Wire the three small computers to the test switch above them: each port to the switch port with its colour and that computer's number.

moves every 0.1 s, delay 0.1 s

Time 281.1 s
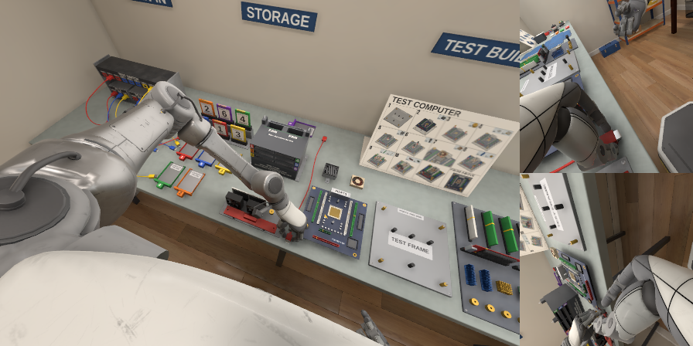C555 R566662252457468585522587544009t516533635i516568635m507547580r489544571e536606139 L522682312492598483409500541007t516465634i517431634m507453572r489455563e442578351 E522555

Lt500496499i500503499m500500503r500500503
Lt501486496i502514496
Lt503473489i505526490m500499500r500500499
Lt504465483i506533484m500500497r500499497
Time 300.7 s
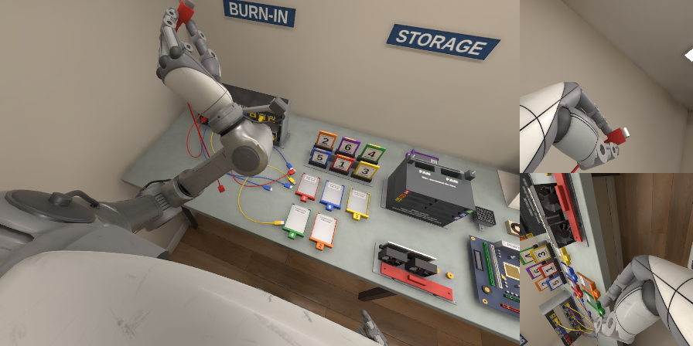C555 R566662252457468585522587544009t516533635i516568635m507547580r489544571e536606139 L466531348476461589563563545006t516466634i517435635m507451567r489453560e429624313 E522555

hold
hold
hold
hold
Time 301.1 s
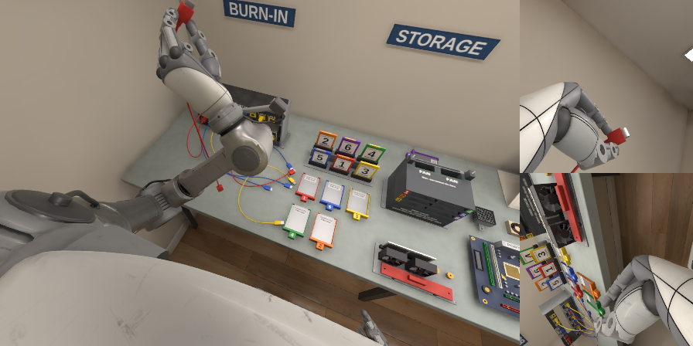C555 R566662252457468585522587544009t516533635i516568635m507547580r489544571e536606139 L466531348476461589563563545006t516466634i517435635m507451567r489453560e429624313 E522555

hold
hold
hold
hold
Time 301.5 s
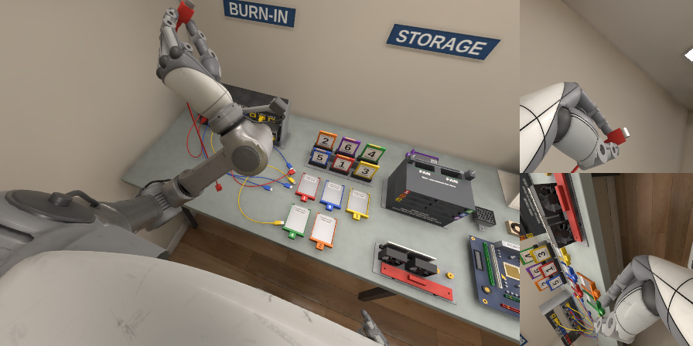C555 R566662252457468585522587544009t516533635i516568635m507547580r489544571e536606139 L466531348476461589563563545006t516466634i517435635m507451567r489453560e429624313 E522555

hold
hold
hold
hold
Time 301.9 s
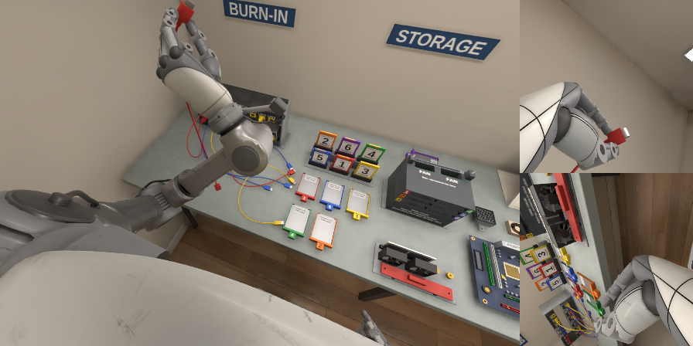C555 R566662252457468585522587544009t516533635i516568635m507547580r489544571e536606139 L466531348476461589563563545006t516466634i517435635m507451567r489453560e429624313 E522555

hold
hold
hold
hold
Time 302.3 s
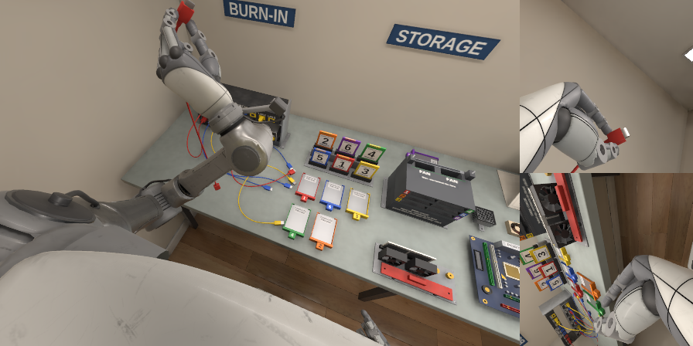C555 R566662252457468585522587544009t516533635i516568635m507547580r489544571e536606139 L466531348476461589563563545006t516466634i517435635m507451567r489453560e429624313 E522555

hold
hold
hold
hold
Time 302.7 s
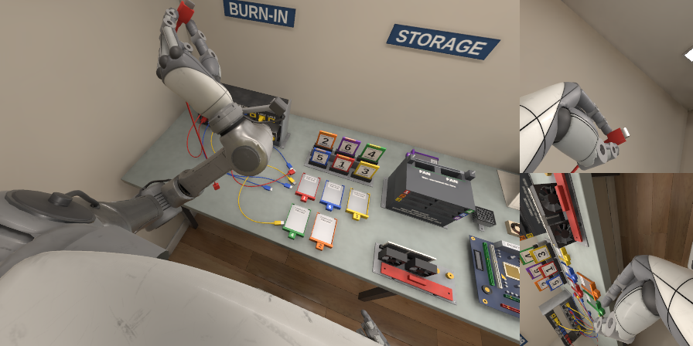C555 R566662252457468585522587544009t516533635i516568635m507547580r489544571e536606139 L466531348476461589563563545006t516466634i517435635m507451567r489453560e429624313 E522555

hold
hold
hold
hold
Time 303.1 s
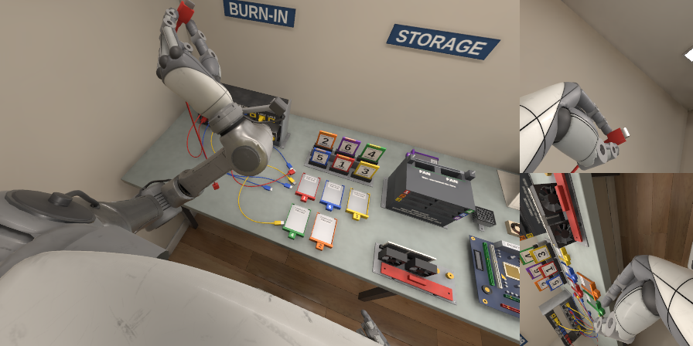C555 R566662252457468585522587544009t516533635i516568635m507547580r489544571e536606139 L466531348476461589563563545006t516466634i517435635m507451567r489453560e429624313 E522555

hold
hold
hold
L499509499
